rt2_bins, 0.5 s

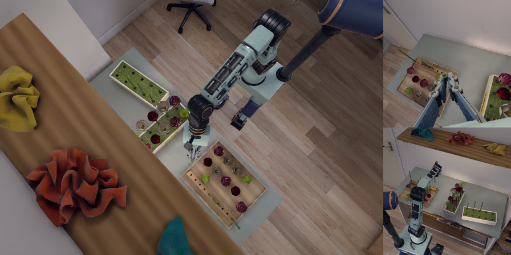R 622 64 365, 49 31 -81, 54 -84 0, 7. Base. Camera 647 80 1260, -13 -12 -98, -66 75 0

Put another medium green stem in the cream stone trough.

0 118 41 167 127 128 97 255 128 128 128
